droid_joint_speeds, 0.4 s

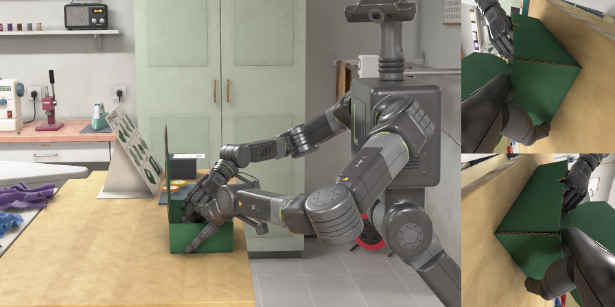R joints 44 52 -58 108 65 -34 -57, 504 -146 31, 67 5 -74, 1 100 7, 37, tips 15 21 125, 21 73 125, 4 73 125, -13 73 122, -28 76 109. L joints 53 46 -71 105 59 -30 -44, 506 83 23, 64 -10 -76, 1 99 -12, 31, tips 15 -24 124, 21 -70 125, 4 -70 125, -12 -70 122, -28 -72 110. Torso joints 315. Base. Camera 436 1831 581, -2 -98 -19, -100 2 -1

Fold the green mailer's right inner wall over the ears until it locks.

[-0.02, 0.15, 0.08, 0.31, -0.10, -0.10, 0.24, 0.61, 0.000, 0.000, 0.000, 0.000, 0.000, 0.000, 0.000, 0.000, 0.000, 0.000, 0.000, 0.000, 0.000, 0.000, 0.000, 0.02, -0.01, 0.07, 0.11, -0.07, -0.24, 0.20, 0.63, 0.000, 0.008, 0.000, 0.000, -0.007, 0.000, 0.000, -0.005, 0.000, 0.000, -0.004, 0.000, 0.000, -0.008, 0.000, 0.000, 0.000, 0.000, 0.000]
